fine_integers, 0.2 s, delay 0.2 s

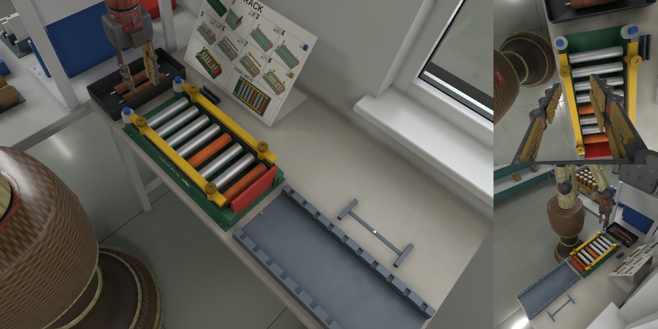R 479 -49 1043, -1 0 -100, 96 -29 -1, 46. Camera 58 -618 1694, 48 27 -84, 57 -82 6
47923,-4929,104325,-25166,-18672,74,4642

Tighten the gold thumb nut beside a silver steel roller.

done
